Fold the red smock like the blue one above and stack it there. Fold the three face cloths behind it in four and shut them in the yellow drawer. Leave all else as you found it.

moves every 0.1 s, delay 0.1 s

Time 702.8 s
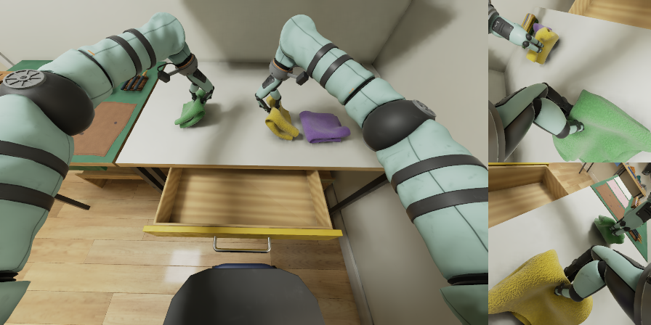C558 R521591359532595500405532501010t513517605i518539605m503539606e565550298 L462591371468594515405468498006t512481605i517463604m503463605e428538298 E500541

R504487497500500497500 L495485496499500503500
R504486496500500497500 L495486496499500503500
R505486496500500497500 L495486495499499503500
R504487496500500497500 L495486494499499504500
R504487495500500497500t504536487 L496487493499500503500i497517490
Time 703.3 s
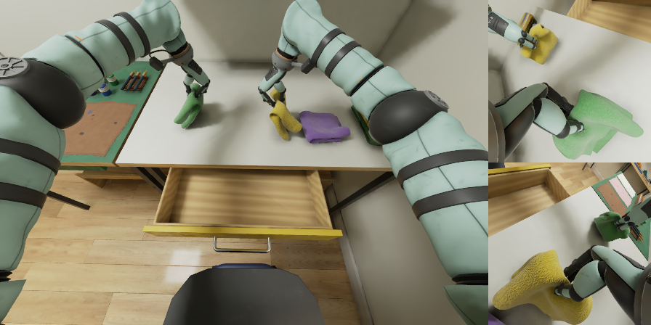C558 R524584358537593500407537501009t513517605i518539605m503539606e565546298 L459584370463592513407463498006t512481605i517463604m503463605e428534298 E500541

R504487494500500497500 L497487492498500502500
R503487494 L499487490498500502500e503492499
R503487493500500498500 L499488489498499502500
R503487492500500498500 L498488489498499502500
R503488492500500498500 L499488489498499502500
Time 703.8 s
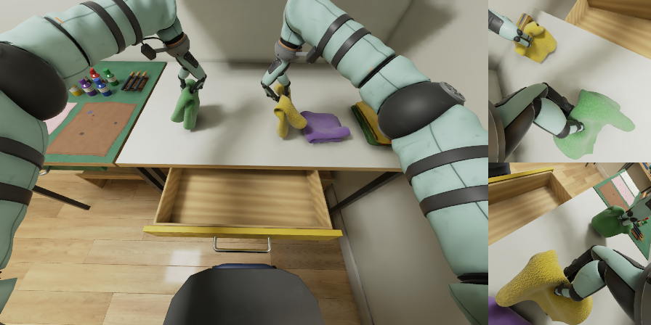C558 R526577356541591500409541501009t513517605i518539604m503538606e568542298 L457577365459591509409459499006t513481605i518463604m503463604e425528296 E500541

R503489492500500498500 L499488490498499502500
R503489492500500498500 L499489490498500501500
R503490494 L500491491498500501500
R501491495 L499492493
R501494496 L499495495499500501500
